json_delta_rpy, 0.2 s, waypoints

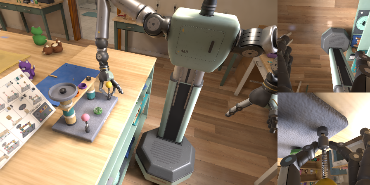R 241 -441 914, 38 35 -85, -68 74 0, 14, tips 0 -17 144, 23 78 145, 0 15 145, -23 78 145. L 415 250 1151, 0 0 -100, 0 -100 0, 126, tips 0 76 145, 23 -74 147, 0 -74 147, -23 -74 147. Base. Camera 980 -34 1611, -75 -22 -63, -33 94 7

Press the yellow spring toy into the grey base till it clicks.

{"right": {"position": {"x": 1.0, "y": -0.8, "z": -6.9}, "rotation": {"roll": -0.1, "pitch": 0.1, "yaw": 0.0}, "grip": 0.00, "thumb": {"thumb_x": 0.0, "thumb_y": 23.6, "thumb_z": -11.2}, "index": {"index_x": 0.0, "index_y": 0.1, "index_z": 0.3}, "middle": {"middle_x": 0.0, "middle_y": -35.0, "middle_z": -20.1}, "ring": {"ring_x": 0.0, "ring_y": 0.4, "ring_z": -0.5}}, "left": {"position": {"x": 0.7, "y": 0.2, "z": -0.4}}}
